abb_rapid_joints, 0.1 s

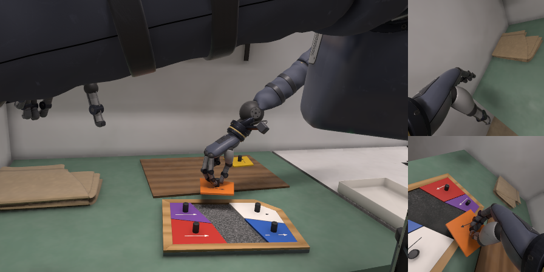R joints -17 81 -32 113 71 -14 -12, 330 -337 83, -5 6 -100, 80 60 0, 8, tips 15 37 124, 24 60 125, 6 60 125, -10 43 56, -22 42 51. L joints 69 33 -71 120 41 -98 75, 504 76 329, 0 0 -100, -100 0 0, 96, tips 15 12 123, 21 -106 124, 4 -106 125, -13 -107 122, -28 -104 102. Torso joints 796. Base. Camera 143 520 456, 26 -93 -27, -96 -29 7
T_ROB_R: MoveAbsJ [-17.5,81.0,-31.7,113.1,70.7,-14.4,-11.7], vmax, fine, tool0;
T_ROB_R: g_MoveTo 7.8;
T_ROB_R: Set_thumb [15.0,36.8,123.7];
T_ROB_R: Set_index [23.9,59.6,125.3];
T_ROB_R: Set_middle [6.2,59.6,124.9];
T_ROB_R: Set_ring [-10.1,42.5,56.0];
T_ROB_R: Set_little [-21.8,41.5,51.3];
T_ROB_L: MoveAbsJ [68.8,32.5,-70.7,119.9,40.9,-97.8,75.2], vmax, fine, tool0;
T_ROB_L: g_MoveTo 96.0;
T_ROB_L: Set_thumb [15.1,12.0,123.1];
T_ROB_L: Set_index [21.1,-105.7,124.2];
T_ROB_L: Set_middle [4.0,-106.2,125.3];
T_ROB_L: Set_ring [-12.5,-106.9,121.5];
T_ROB_L: Set_little [-28.1,-104.4,102.2];
Set_torso [795.7];
Set_base [0.0,0.0,0.0];

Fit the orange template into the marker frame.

T_ROB_R: MoveAbsJ [-10.3,78.4,-36.9,113.2,87.4,-21.6,-37.8], vmax, fine, tool0;
T_ROB_R: g_MoveTo 0.0;
T_ROB_R: Set_thumb [15.9,46.5,119.8];
T_ROB_R: Set_index [22.6,53.2,123.3];
T_ROB_R: Set_middle [6.0,54.4,122.8];
T_ROB_R: Set_ring [-10.2,42.8,55.6];
T_ROB_R: Set_little [-21.2,40.7,52.0];
Set_base [-0.1,0.0,0.0];
